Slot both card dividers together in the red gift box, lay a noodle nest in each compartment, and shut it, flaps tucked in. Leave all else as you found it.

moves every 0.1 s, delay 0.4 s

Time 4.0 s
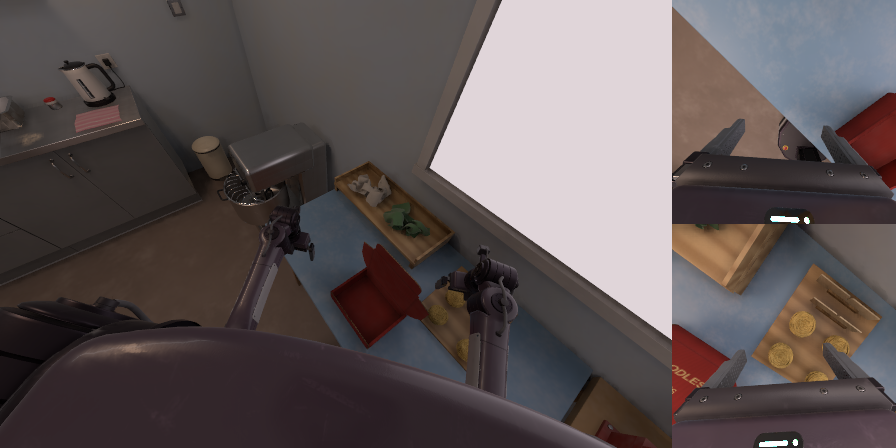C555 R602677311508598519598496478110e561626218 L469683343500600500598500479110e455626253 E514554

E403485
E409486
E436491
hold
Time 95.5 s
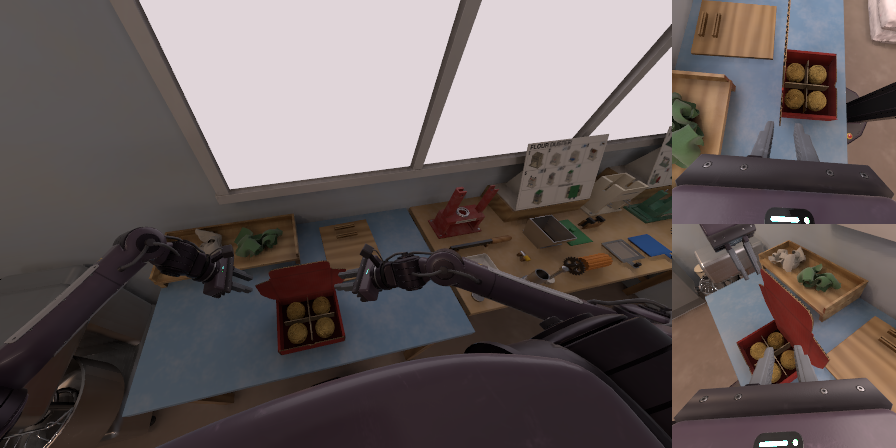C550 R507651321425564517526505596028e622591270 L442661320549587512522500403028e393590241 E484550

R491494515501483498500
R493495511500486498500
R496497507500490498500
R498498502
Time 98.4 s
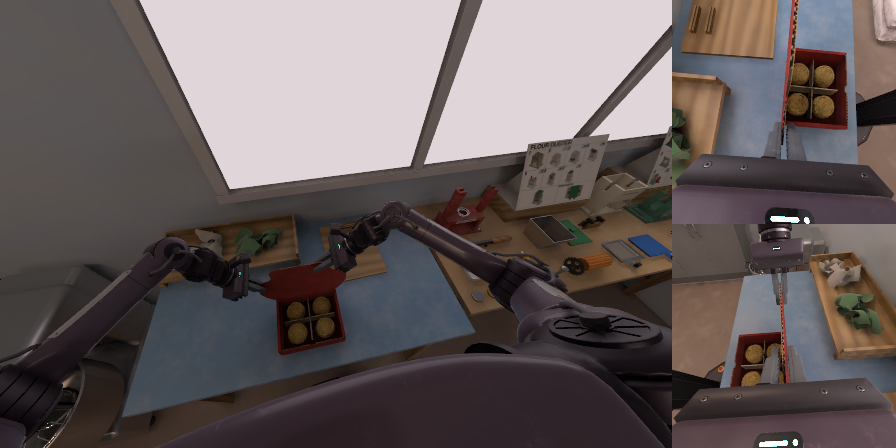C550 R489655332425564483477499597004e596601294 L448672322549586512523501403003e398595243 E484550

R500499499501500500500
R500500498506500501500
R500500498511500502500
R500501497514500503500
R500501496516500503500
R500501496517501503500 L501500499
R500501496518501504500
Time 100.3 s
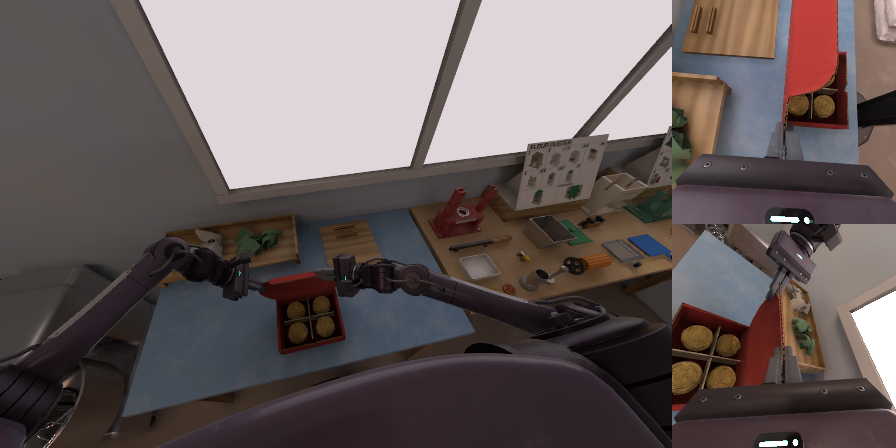C550 R490656328415544528484427566002e612602273 L448672323548587513523501403002e398595244 E484550

R499503499518501503500
R499503499518501503500
R499503500518501503500
R499502500518501504500
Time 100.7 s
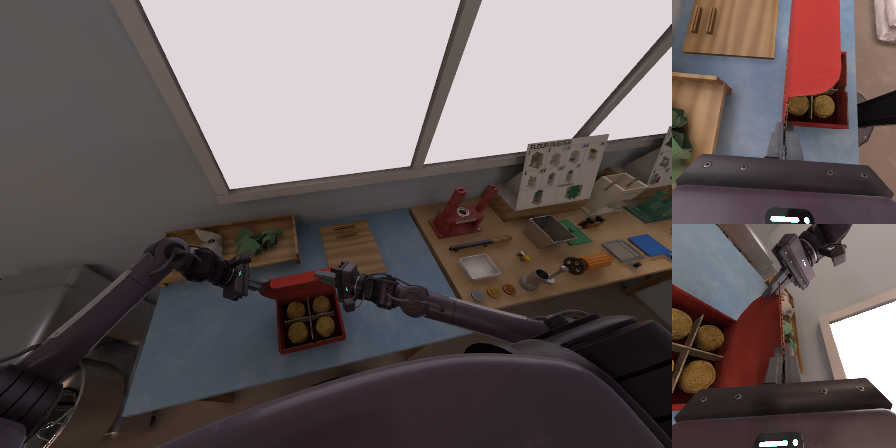C550 R490658328412530538489411544002e612604268 L448672323548587513523501403002e398595244 E484550

R499502500518501504500
R499502500518501503500
R498502500518501503500
R498502500517501504500
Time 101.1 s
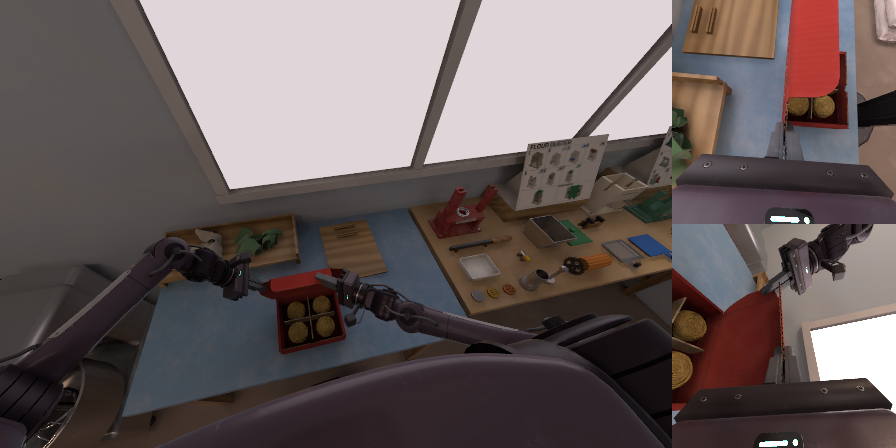C550 R491659327411513543495402520002e609608265 L448672323548587513523501403002e398595244 E484550

R498502500514502503500
R498500500509502502514
R498499500503501500507
R498498500497501499522
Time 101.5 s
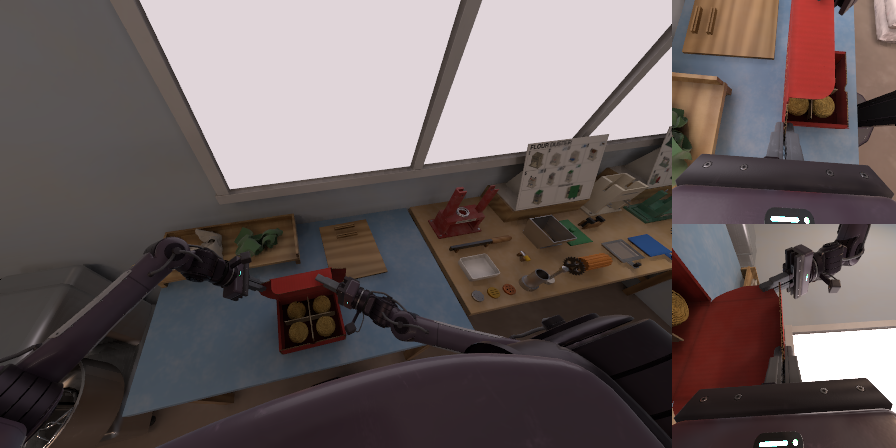C550 R491661327410496544501400493002e604613263 L448672323549586513523501403002e398595244 E484550

R499497500492501498500
R500498499489500498500
R500497499486500497500
R500497499484500496500
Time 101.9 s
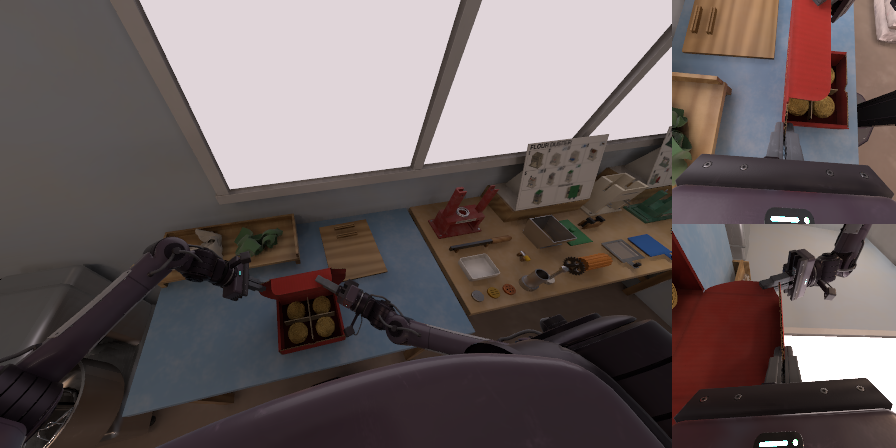C550 R491662327411488544504402480002e600615263 L448672323549586513523501403002e398595243 E484550

R500497500483500496500
R500497500482500496500
R500496500482500497500
R500496499482500497500
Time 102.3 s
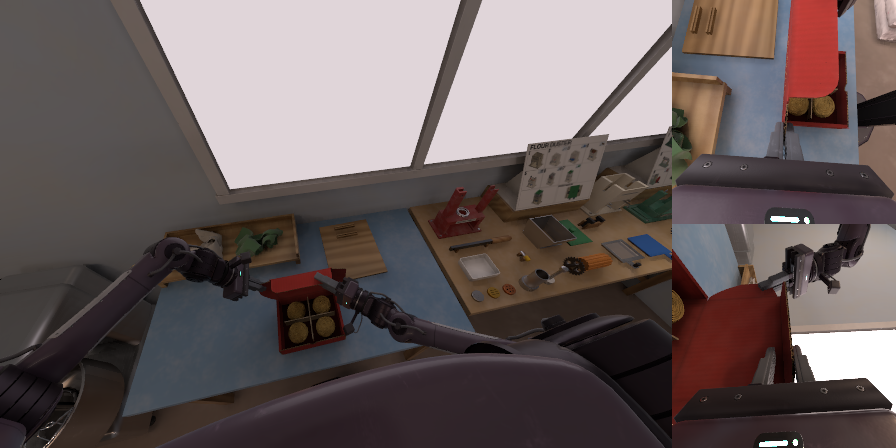C550 R490660327411498545500400497024e604612263 L448672323548587513523502403002e398595244 E484550

R500496499483500496500
R502496500483500496500
R509492497483500497500
R519488494485500497500
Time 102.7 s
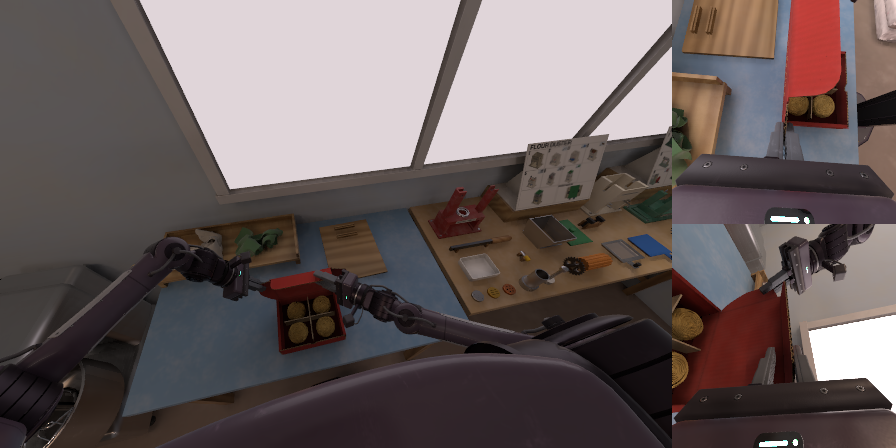C550 R490659327411516543494403524024e609608265 L448672323548587513523501403002e398595244 E484550

R528486492486500496500
R532486493486500495504
R528492499485501494500
R521498507485503492500
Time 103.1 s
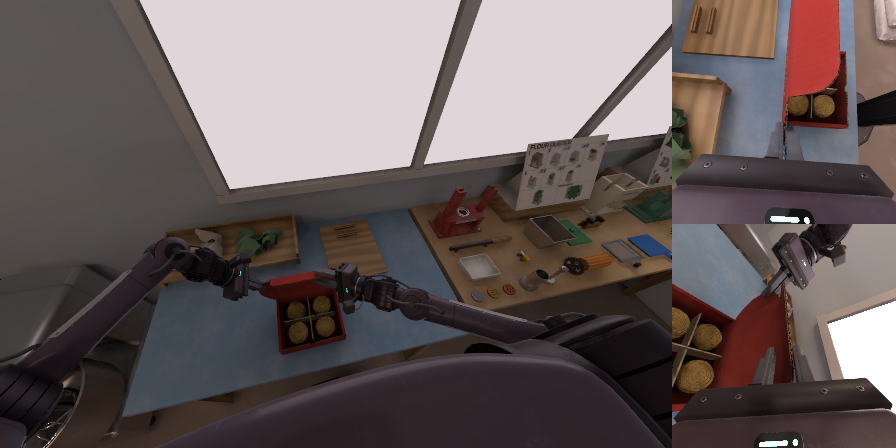C550 R491657327413532537489413548024e613603268 L448672323548587513523501403002e398595244 E484550

R517502511485503491500
R516503511485503491500
R517503511485503490500
R516503510485502490500
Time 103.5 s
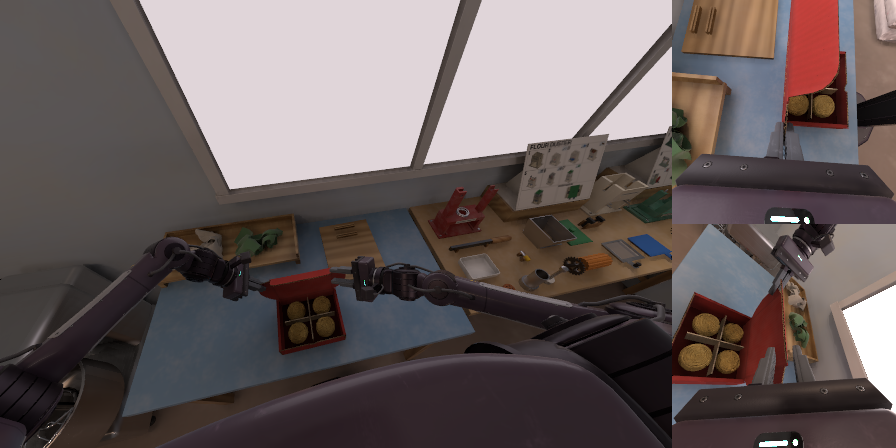C550 R504652326417547529483427566024e623589271 L448672323548587513523501403002e398595244 E484550

R513504510485502490500
R509505508485503490500
R505507507485503490500
R502509506485503491500
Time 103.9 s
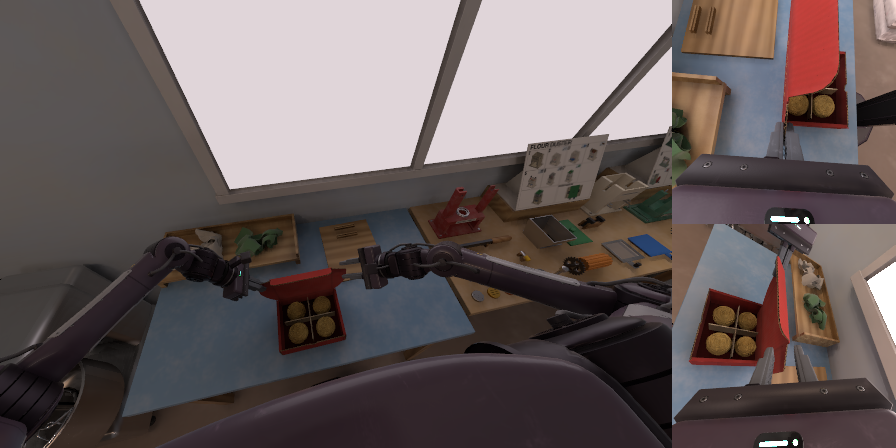C550 R511653331426564521477447582028e623586276 L448672322548587512523501403002e398595244 E484550

R499510505485503491500
R497510504485502490500
R495508503488502492500
R495505501492502494500
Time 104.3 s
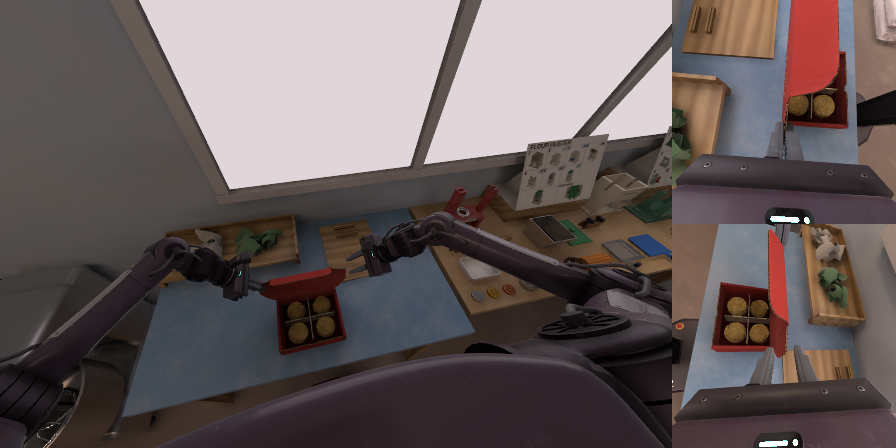C550 R516656335438578507475471592028e616589284 L448672322548587512523501403002e398595243 E484550

R498503499
R500500499499500499500
hold
hold
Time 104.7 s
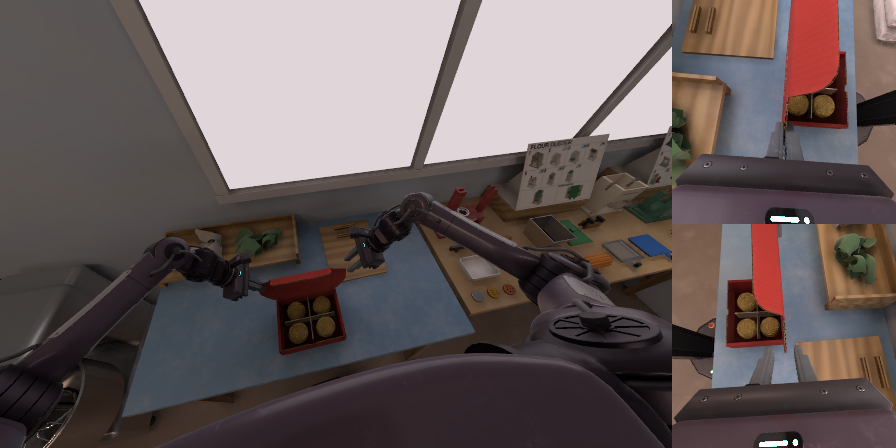C550 R515660338449586492476495597028e605594293 L448672322549587512523501403002e398595243 E484550

hold
R497506498
R493513498
R490518498
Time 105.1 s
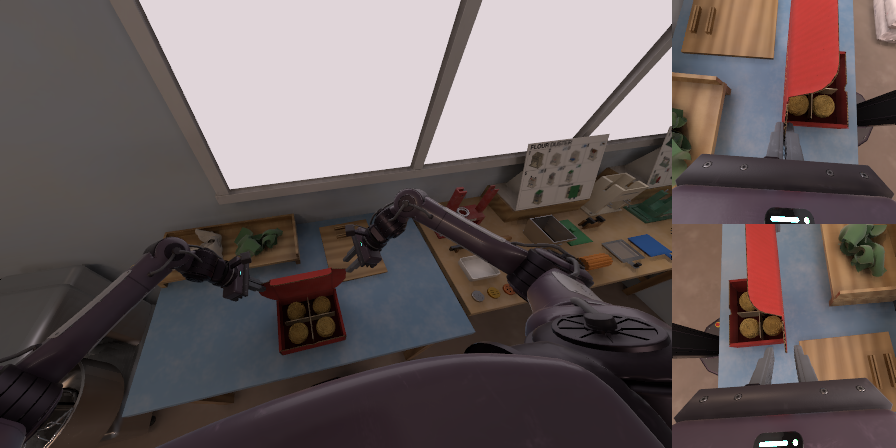C550 R514661338451587489477499597028e602595295 L448672322548587513523501403002e398595243 E484550

R490519498
R492516497
R494510497500499500472
R496506498
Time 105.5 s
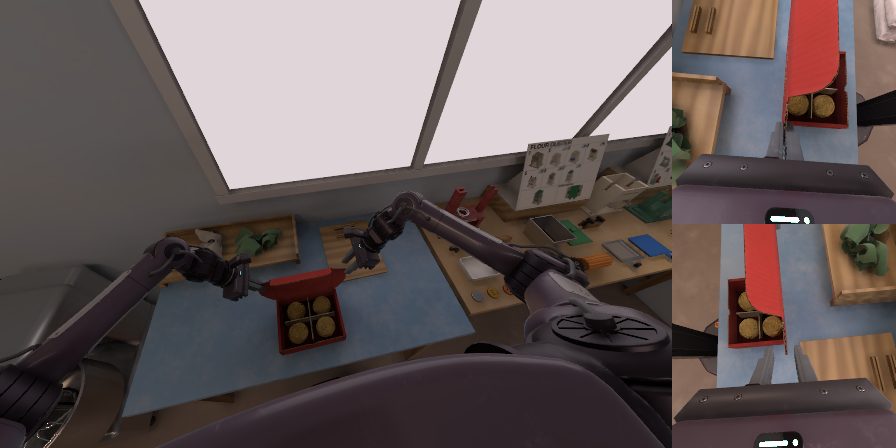C550 R513664338451587489477499597028e601596295 L448672322548587513523501403002e398595243 E484550

R498504499501500500500
R499502499
hold
hold
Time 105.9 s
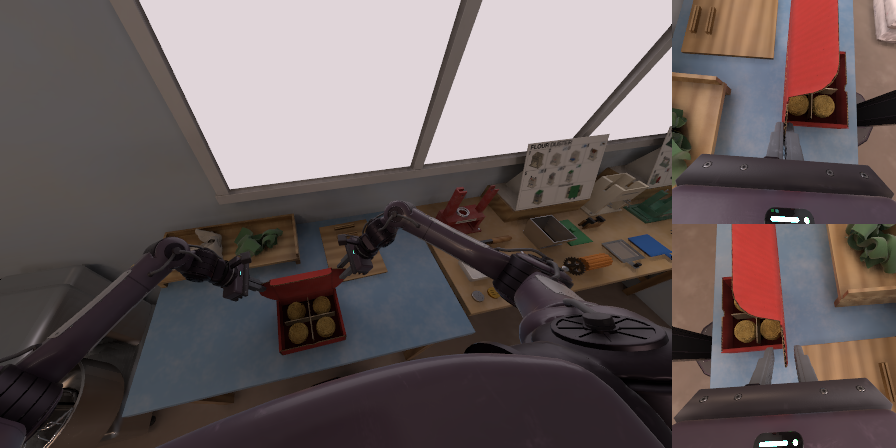C550 R509671337451587489476499597028e597599295 L448672322548587512523501403002e398595243 E484550

hold
hold
R500499498500501500500 L500500498500499500500
R500499496501505501500 L501501496501495500500
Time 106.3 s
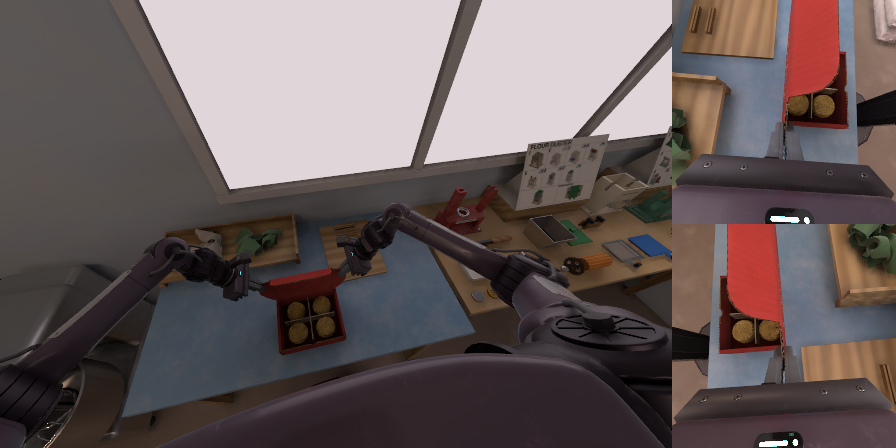C550 R508673337451587490476498597002e596600295 L448672322548587512523501403002e398595243 E484550

R500500494502511501500 L502502494502490500500
R500500492502515502500 L503502492503485500500
R500501491503517502500 L503503491503483500500
R500501491503517502500 L504503491503482499500
R500502492502518503500 L504504492503482499500e495502477
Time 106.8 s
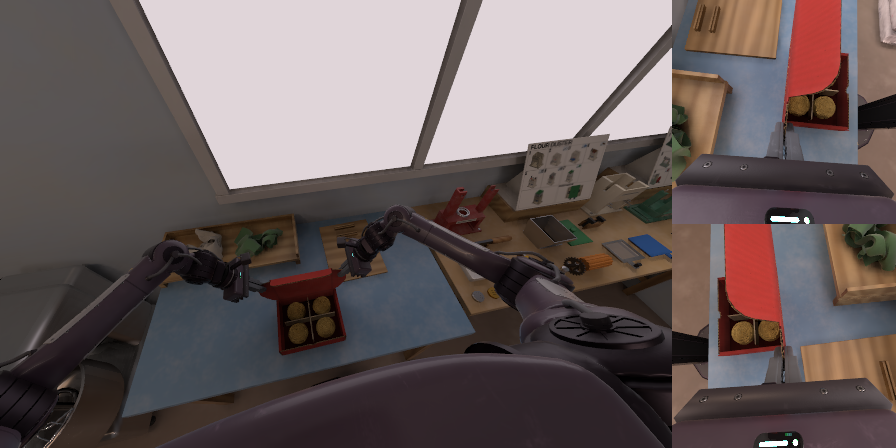C550 R509673336451587493482497598002e598600294 L448672321548586516528502404002e397596241 E484550

R499502493502518503500 L504504492502482499500
R498502492502518503500 L504505491502482499500
R498502492502518503500e507501485 L505505491503482498500
R498502491502518503500 L505504491503482498500
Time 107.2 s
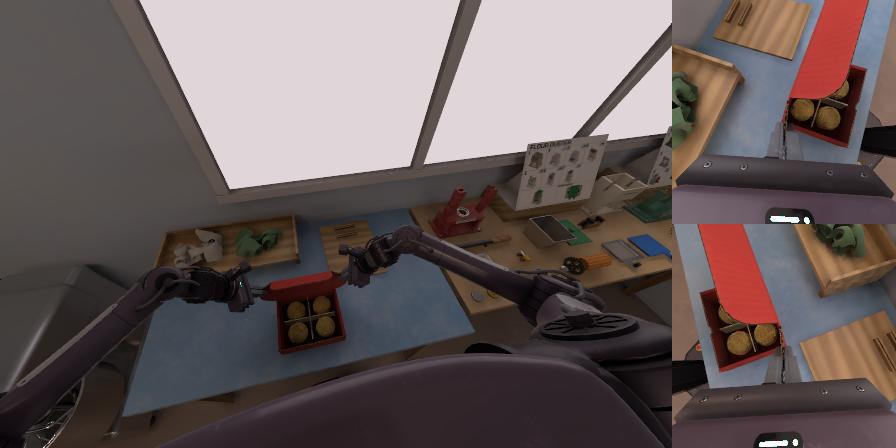C550 R509673333449585511507492599002e605601286 L449672319541585533552508415002e394597230 E484550

R497502492502518503500 L505504492503483498500
R497503492502517504500 L505504492503483498500
R497503492502517504500 L505504492504483498500
R497503491503517504500 L505505492504483497500
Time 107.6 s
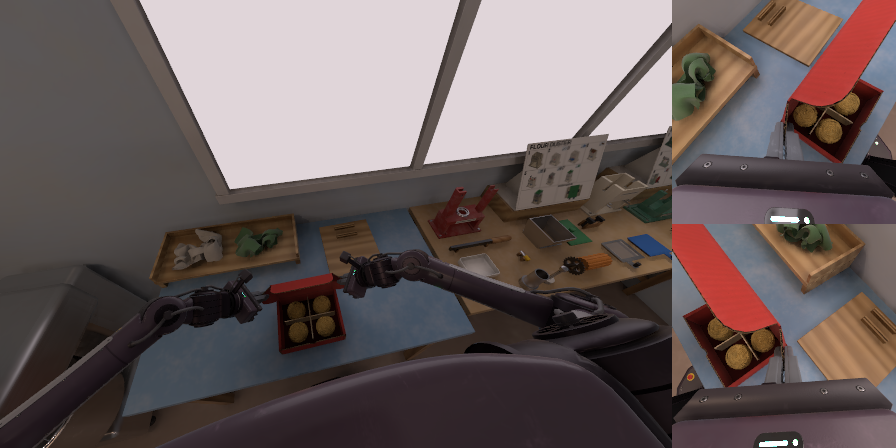C550 R509673331450582529535488593002e611601278 L451673316531582548573511433002e393598219 E484550

R497504491503517504500 L506505493504483497500
R497504491502517505500 L506505493504483497500
R497503491502516505500 L506505493504483496500
R497503491503516505500 L506505493505483496500
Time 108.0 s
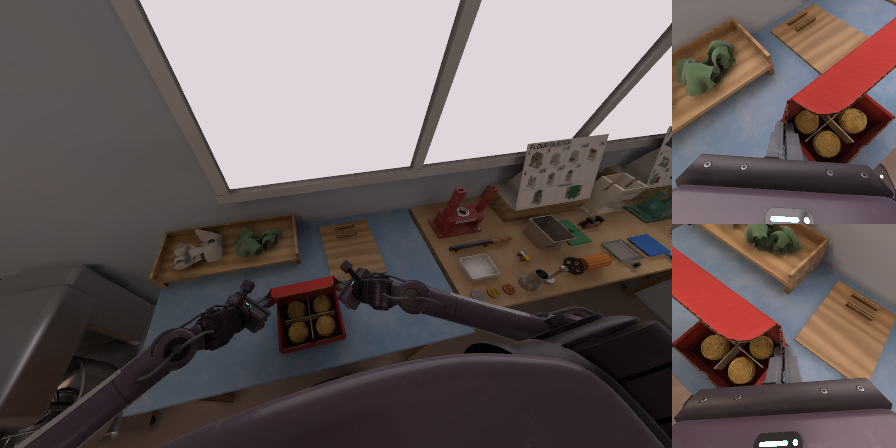C550 R508674328455577546559487579002e612603270 L453674313519577561589513455002e395600211 E484550

R496504492503516506500 L506506493505484496500
R496504492503516507500 L506506492506484495500
R497504491504516507500 L505506492506484495500
R497505491504516507500 L505506492506484495500
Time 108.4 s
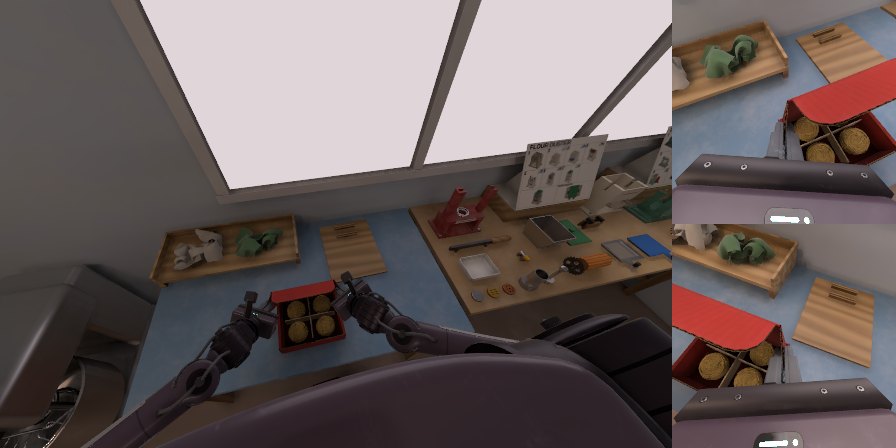C550 R508675324464571560579488561002e609609263 L455675311505571570598511481002e400605206 E484550

R497506491505515508500 L505507491508485495500
R498507489507513508500 L505509490510487495500
R500509488510510507500 L505511488512490497500e523511496
R501511487513506506500 L504514486514493499500e522510497
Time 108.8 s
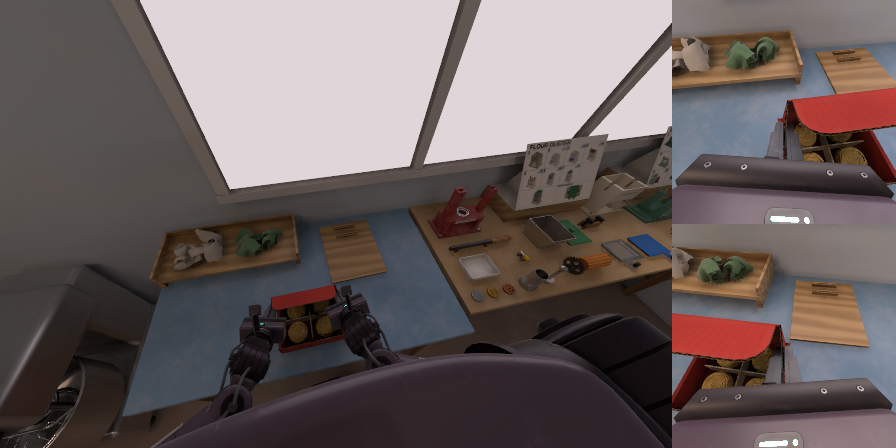C550 R507677321474563573592494538002e599617255 L457677309491563577600506507002e409612203 E484550

R502513487515503504500 L503515486515497501500
R502515487516501503500 L503516487516499503500
R502515489516499502500 L502516488516500504500
R502515491516498502500e472505487 L501516489515501505500
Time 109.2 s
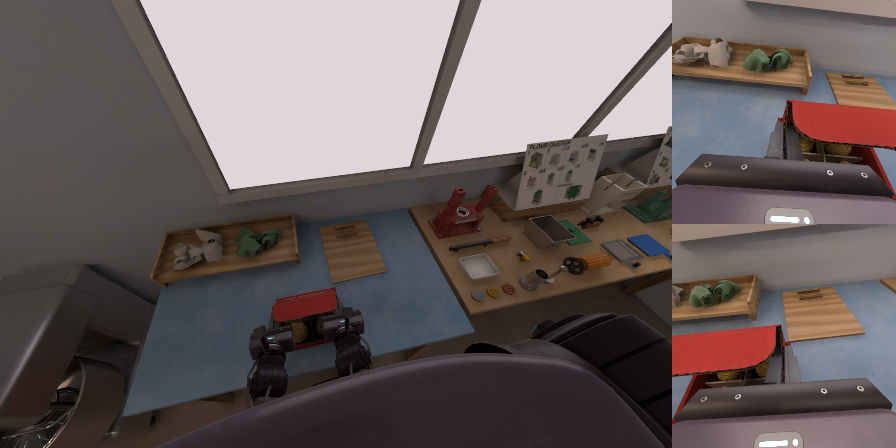C550 R506681317481547586598501521002e589622247 L459680305479547585597499525002e421619201 E484550

R502512493513499501500e472504486 L502513491512501504500
R502508493509500500514e477503490 L503509493508501503500
R501504496504500500500e487501495 L502505495504501502500
R500501498501500500500
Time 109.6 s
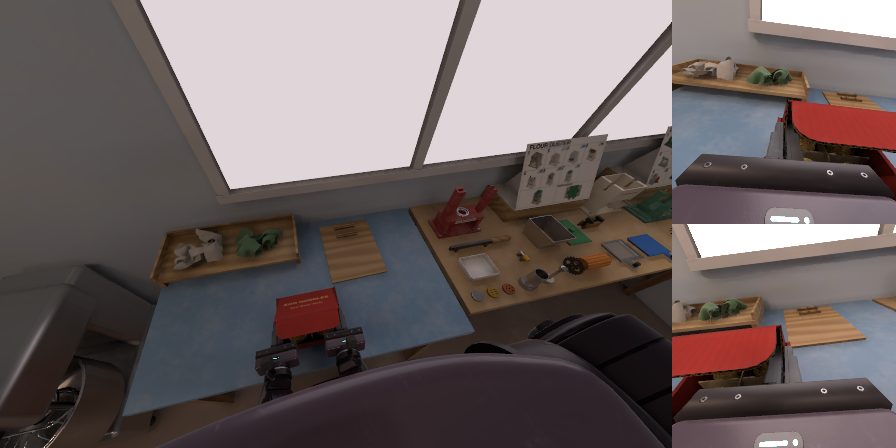C550 R507687312478522595598501522002e580625242 L460687300476522595597498525002e431623201 E484550

hold
L501500499
hold
hold
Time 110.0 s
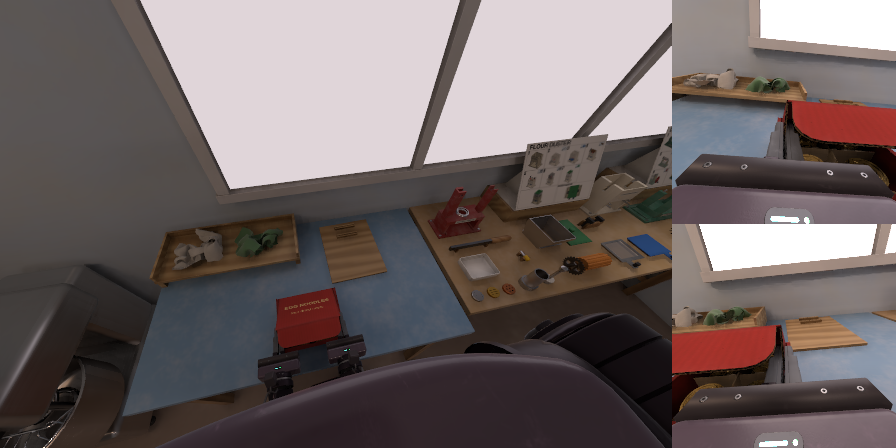C550 R508690310477510597597500523008e570626237 L461690298477510597597500523002e441626203 E484550

hold
hold
hold
R501500500
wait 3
R502499493
R504498485e503497485
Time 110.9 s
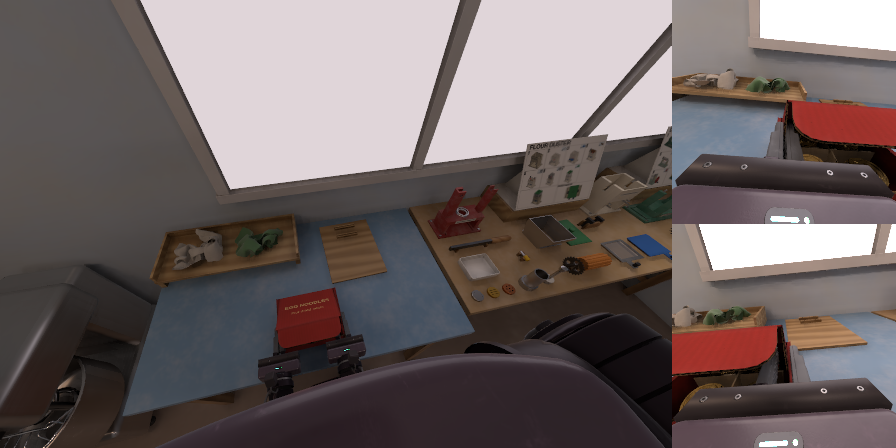C550 R508690310477511597597500523016e570626237 L461690298477510597597500523002e441626203 E484550

R505497476e504494475
R509495470499500500500e509491472
R520489473495498498500e535485476
R529482480490497496500e558478486
R521475488486496496500
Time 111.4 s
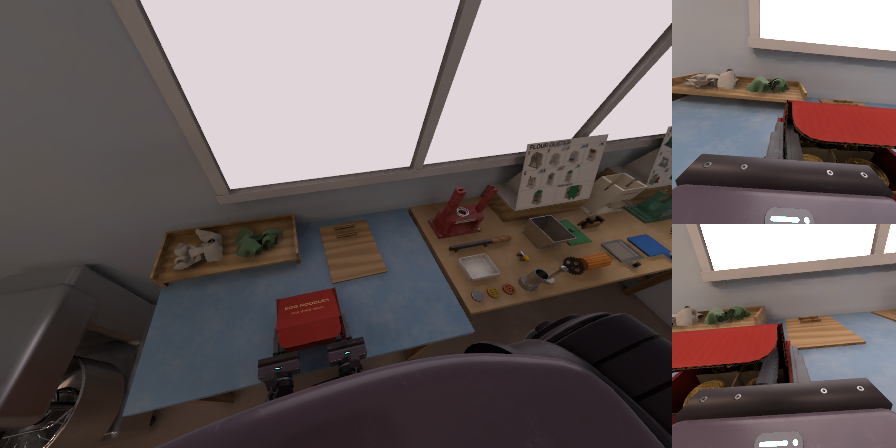C550 R509690307477511597597500523016e571625234 L461690298477510597597500523002e441626203 E484550

R507472492485495496500
R498471494485495495500
R492473494484495495500
R485477496484495495500
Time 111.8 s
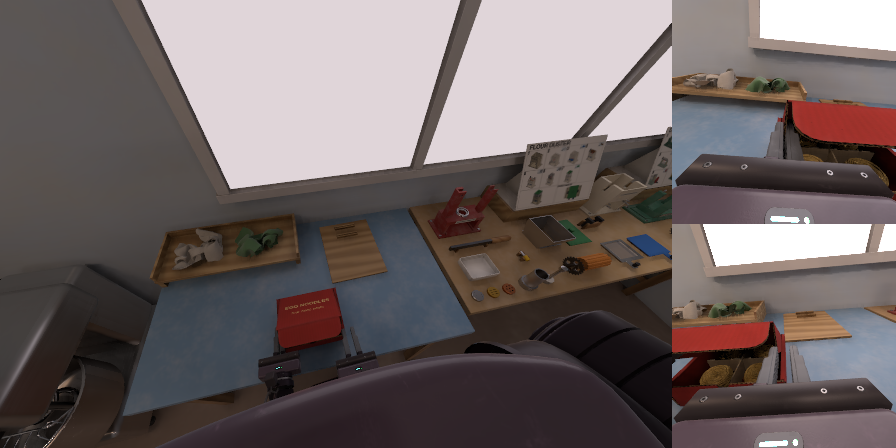C550 R517685297476520595597498525016e586619226 L461690298477510597597500523002e441626203 E484550

R476483498485494495500
R464493499485495495500
R455502500485496495500
R455509500486496496500e459523502
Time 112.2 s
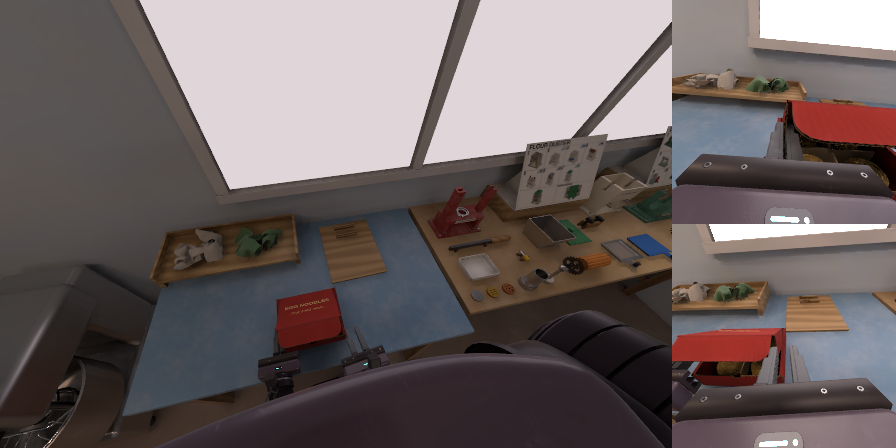C550 R517673294471544585594498533016e603610228 L461690298477510597597501523002e441626203 E484550

R462514500488496496500 L500500500500500499514
R478517500493497498500
R493517500
R501511499
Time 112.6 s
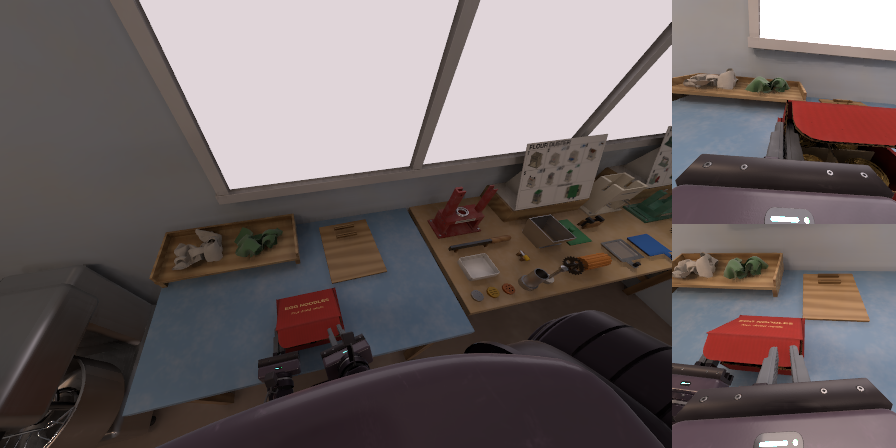C550 R502670293470565570591499541016e595615227 L461690298477510597597501523002e440626203 E484550

R502503499
hold
L500499498
L501499492
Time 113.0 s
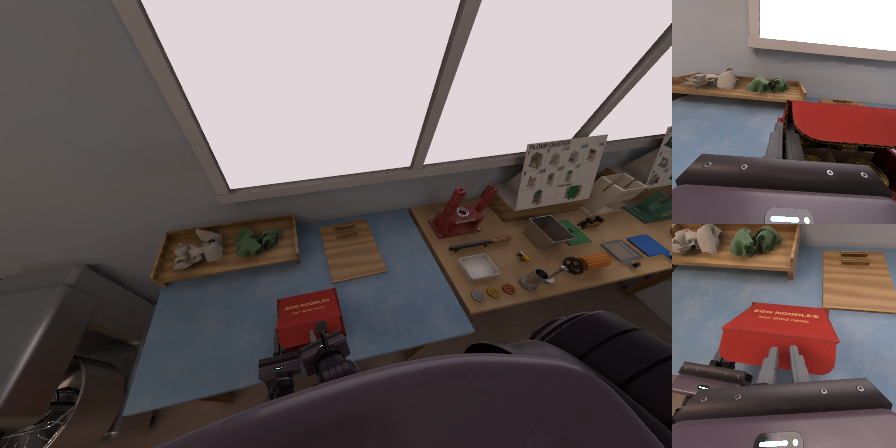C550 R492677293470573561590500544016e585620228 L462690298477510597597500523010e441626203 E484550

L503499485e503497485
L506497477e506495476
L505495472499500500505e502492472
L488491477493500498500e475485472
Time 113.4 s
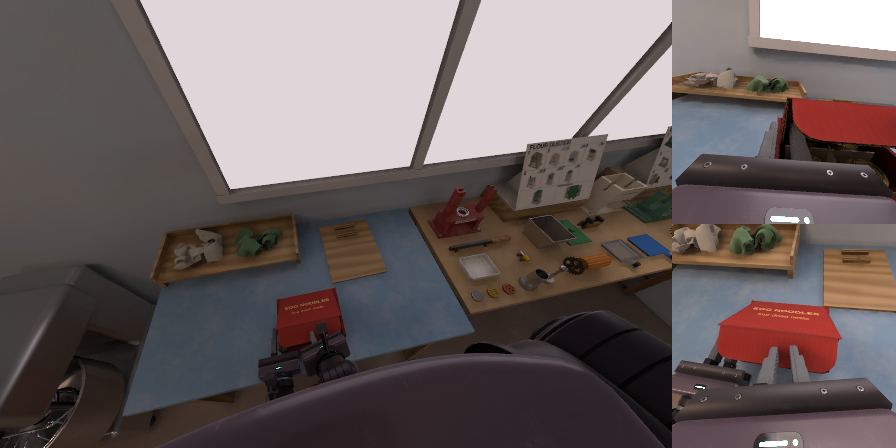C550 R492678293470573561590500544016e585620229 L461690298477511597597500523016e441626203 E484550

L473488487487501495507e449478477
R499502499 L472487499484502494500
R499505497 L479488509484502494513
R501507496 L485488514484501495500
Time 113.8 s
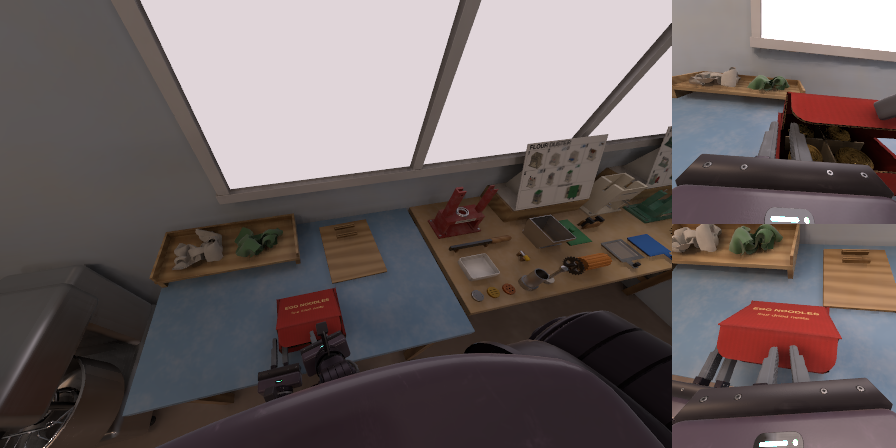C550 R492678293470573561590500544016e585620229 L463689289477512597597500523016e442623194 E484550

R502507496 L489489516484501495506
R503507496 L490489516484502494500
R503507496 L489489518483502494506
R502507497 L492491518483502494500
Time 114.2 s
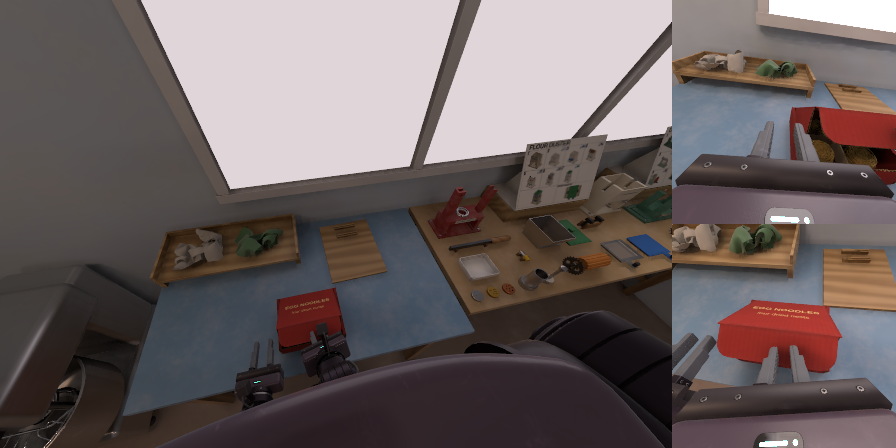C550 R492679292470573561590500544016e586620229 L453684287481535592598496522029e422614187 E484550

R501507498 L495493519484502495506
R501507498 L499495522484502495500
R502506498 L503498524483501494507
L508501526483501494500
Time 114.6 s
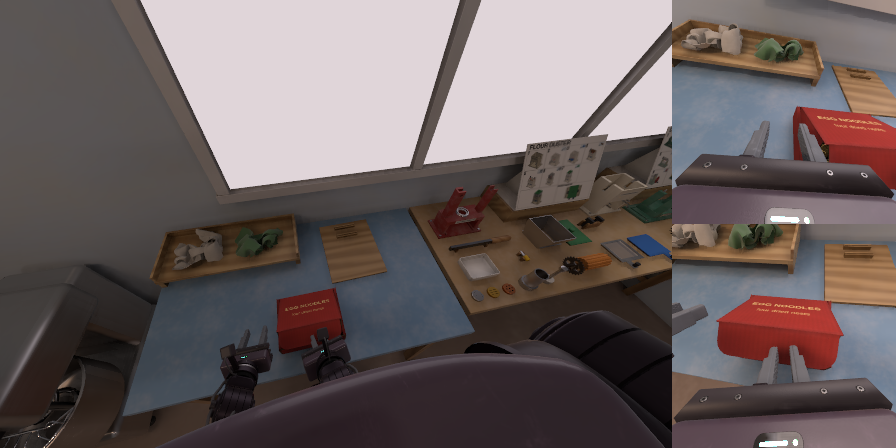C550 R493682291469573561590500544016e586620228 L447679295487558580598493521041e409607190 E484550

R501501499 L513505528483502495507
L519508530483502495500
L525510532483502494507
R501500499500500500500 L530512533483502494500
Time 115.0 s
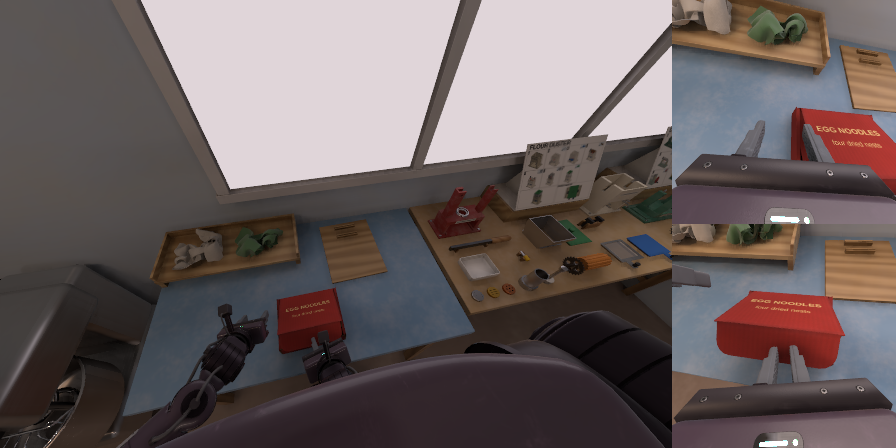C550 R493685290470573561590500544016e586620228 L446677304495577564597489521054e404606197 E484550

L533513533483502495504
L536515531485502495500
L538518526487502495500
L539520518489501496500e527490546
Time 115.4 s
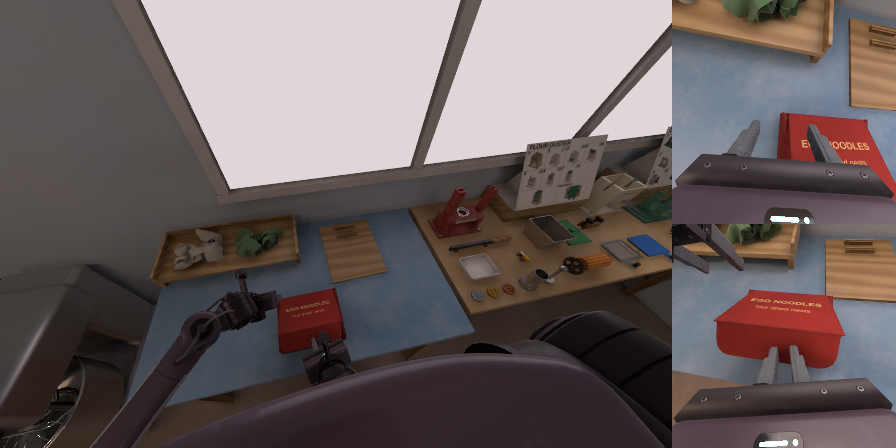C550 R493685289470573561590500544016e586620228 L452681318503590543596486523068e419619214 E484550

L537519512492501498500
L526514507495501499500
L516508504498500499500
L507503501
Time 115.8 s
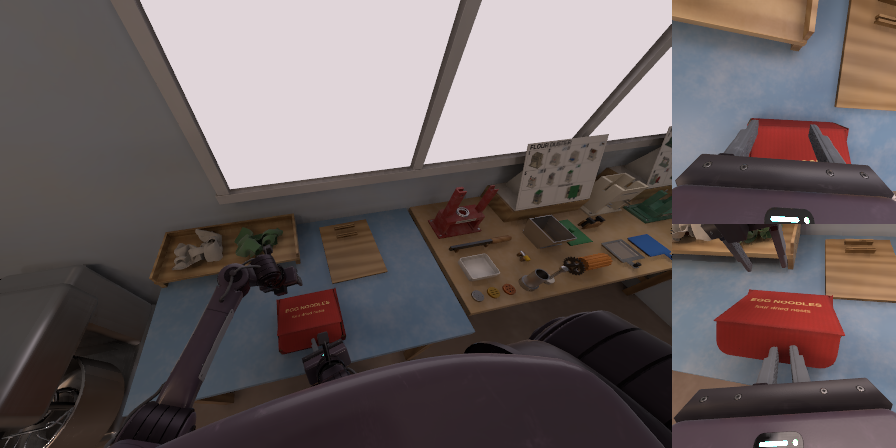C550 R493685289470573561590500544016e586620227 L467688332512597521596483524072e439623239 E484550

L502500500500500500500
hold
hold
hold
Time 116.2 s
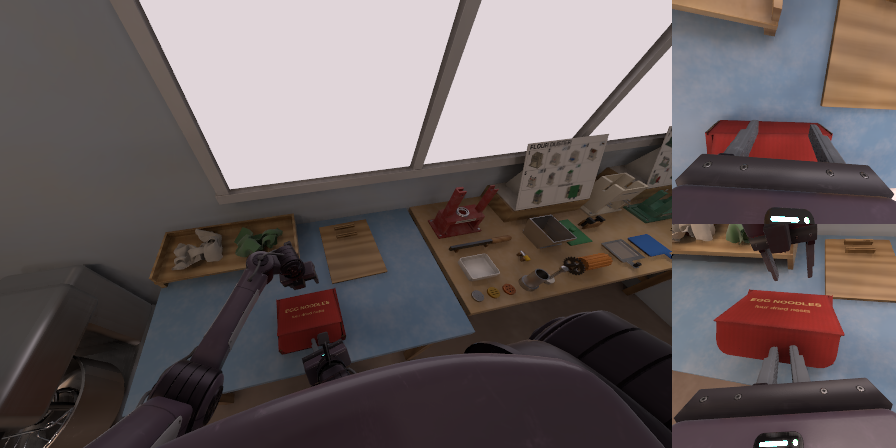C550 R493685289470573561590500544016e585620227 L479695337515598512595483524072e446619251 E484550

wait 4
R499500499 L499508497
R499500500 L499517495
R498504504500501500500 L499522494
R497509508 L500521494501501500500
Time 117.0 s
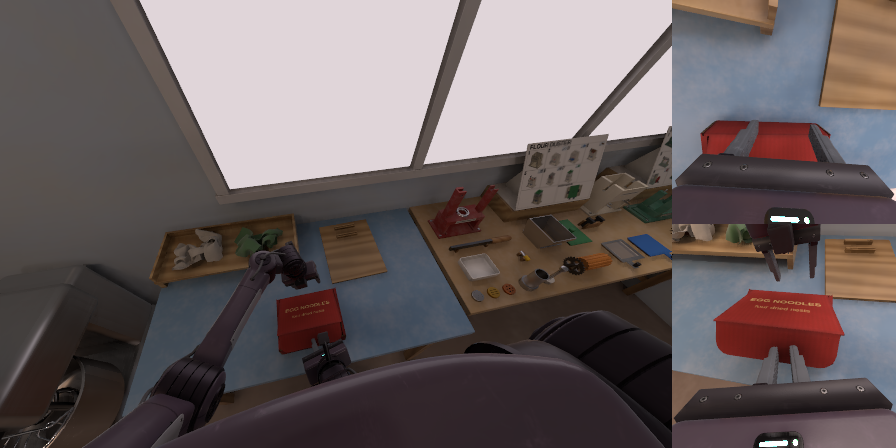C550 R493685289470573561590500544016e585620227 L480695337515598512595483524072e446619252 E484550

R497511511 L500516493
R498512510 L501511493
R498513508 L502509492
R498516505
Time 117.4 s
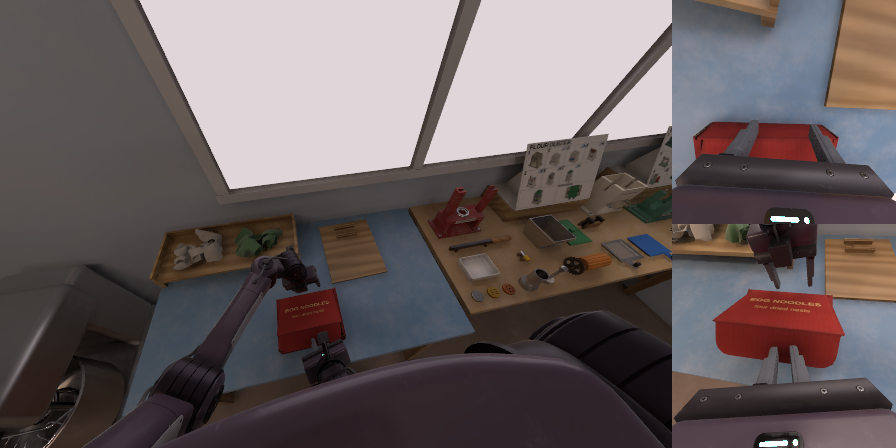C550 R493686290470573561590500544016e584620227 L479701336515598512595483524072e445619252 E484550

R499518502
R499517501
R500515500
R501513499
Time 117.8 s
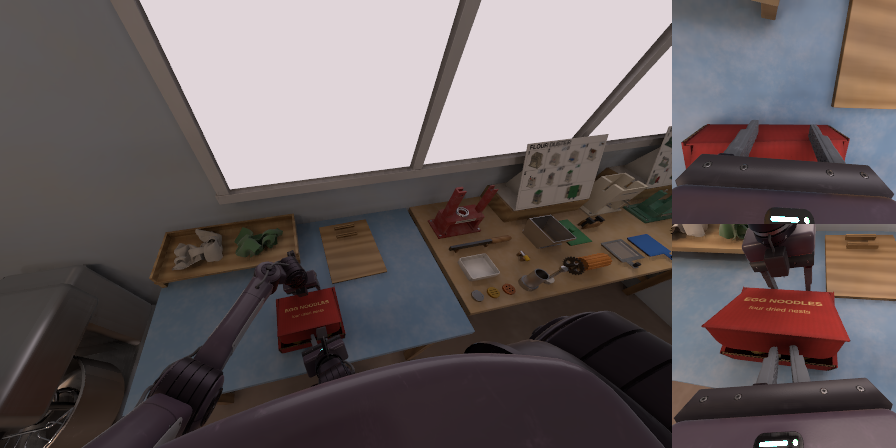C550 R492691293471573561590500543016e582622229 L479706335514598513596483523072e445619251 E484550

R501508499
hold
hold
hold
